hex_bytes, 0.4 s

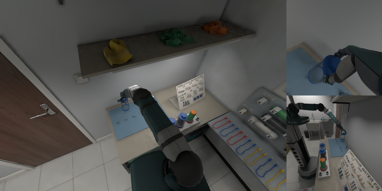R -195 884 710, 0 100 0, -45 -1 89, 72, tips 15 5 125, 24 92 126, 6 92 126. Base. Head -10 49. Camera 1077, 0 75 66, 100 0 0

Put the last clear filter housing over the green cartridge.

3F95906978057FA97A67A800800800800800800800800800800800800800800
